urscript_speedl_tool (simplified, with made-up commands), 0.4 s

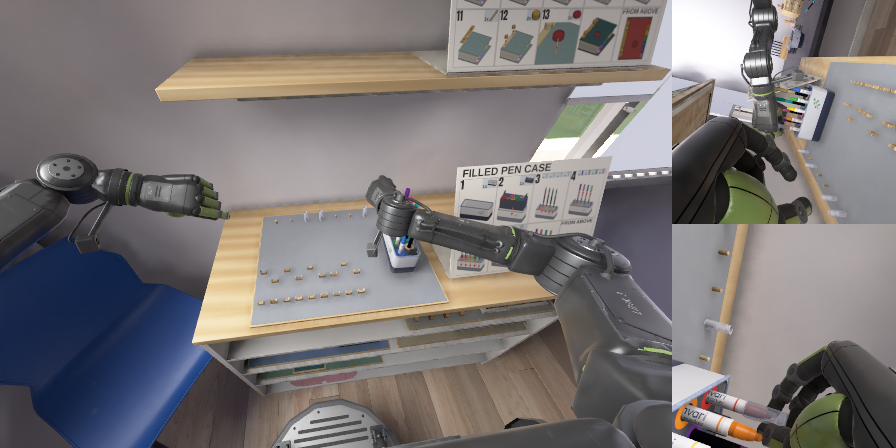R 159 436 521, 62 51 60, -69 -2 73, 0, tips 21 31 125, 23 49 121, 5 42 109, -9 34 64, -20 35 59. L -257 361 382, 36 78 52, -93 26 26, 5, tips 22 -31 124, 21 -64 125, 5 -37 69, -9 -34 64, -20 -36 59. Base. Camera 585, 0 72 70, 100 0 0

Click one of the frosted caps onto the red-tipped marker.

right: speedl(in_tool([0.000, 0.000, 0.000, 0.00, 0.00, 0.00]), a=5)
right: rq_move(222)
right: set_thumb([0.001, -0.046, 0.004])
right: set_index([0.005, 0.035, 0.013])
right: set_middle([0.000, -0.002, -0.002])
right: set_ring([0.000, 0.000, 0.000])
right: set_little([0.000, 0.000, 0.000])
left: speedl(in_tool([0.000, 0.000, -0.001, 0.00, 0.00, 0.00]), a=5)
left: rq_move(243)
left: set_thumb([0.000, 0.000, 0.000])
left: set_index([0.000, 0.000, 0.000])
left: set_middle([0.000, 0.000, 0.000])
left: set_ring([0.000, 0.000, 0.000])
left: set_little([0.000, 0.000, 0.000])
set_base([0.000, 0.000, 0.000])
